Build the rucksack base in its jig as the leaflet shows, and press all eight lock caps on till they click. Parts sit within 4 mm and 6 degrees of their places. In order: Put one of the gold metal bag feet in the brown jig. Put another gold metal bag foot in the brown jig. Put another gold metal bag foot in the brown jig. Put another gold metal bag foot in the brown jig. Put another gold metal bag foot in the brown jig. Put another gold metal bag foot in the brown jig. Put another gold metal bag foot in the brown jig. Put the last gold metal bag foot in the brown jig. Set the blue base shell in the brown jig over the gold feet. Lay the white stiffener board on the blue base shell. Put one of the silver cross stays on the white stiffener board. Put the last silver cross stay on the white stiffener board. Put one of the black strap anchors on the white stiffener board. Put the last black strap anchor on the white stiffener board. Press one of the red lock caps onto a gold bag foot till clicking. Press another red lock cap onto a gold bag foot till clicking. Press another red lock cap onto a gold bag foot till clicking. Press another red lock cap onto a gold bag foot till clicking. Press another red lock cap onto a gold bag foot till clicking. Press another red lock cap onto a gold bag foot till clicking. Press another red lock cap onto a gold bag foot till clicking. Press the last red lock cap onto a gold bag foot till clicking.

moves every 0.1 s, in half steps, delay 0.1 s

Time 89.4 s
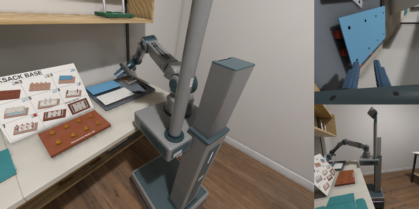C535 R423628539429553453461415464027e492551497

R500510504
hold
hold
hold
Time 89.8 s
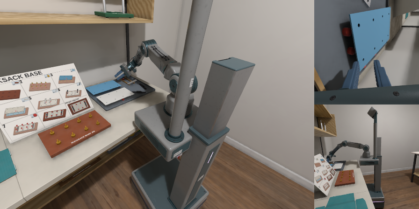C535 R423632540429552452463415462027e492556498

hold
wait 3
R507502486502500500503
R516508473502500498507
R521510465
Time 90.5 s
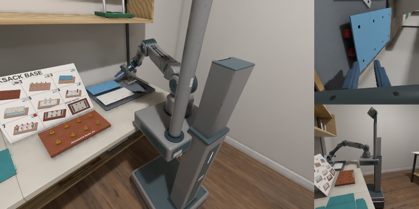C535 R424632538429552453463415462027e492554498

R523512466500500500509
R519514467
R510512471
R496514478500498498500
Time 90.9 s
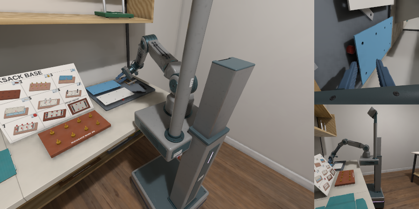C535 R428635532429552453463415462036e492548496

R485514485
R483514487
R485512489
hold
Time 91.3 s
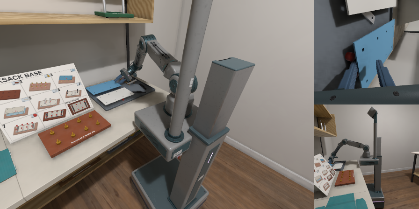C535 R426638528430553452463416461036e490548495

R496502498
R500500500
R500500500500500500464
hold
hold
